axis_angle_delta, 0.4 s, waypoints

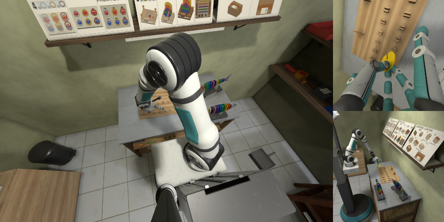R 500 181 158, 39 -14 -91, -69 61 -39, 1, tips 0 -9 147, 95 -31 143, 6 5 148, -6 7 147, -89 -29 145. Base. Head -14 59. Camera 7 172 896, 50 -13 -86, -24 -97 0

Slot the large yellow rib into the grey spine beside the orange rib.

position: 4.8 -13.7 3.4; rotation: 0.35 0.43 -0.83 24.5; gripper: 0.0; thumb: 0.0 0.7 -0.4; index: 0.5 -0.2 -0.3; middle: -0.6 -0.7 -0.5; ring: 0.5 -0.4 -0.4; little: 0.0 0.0 0.0
base: 0.0 0.0 0.0
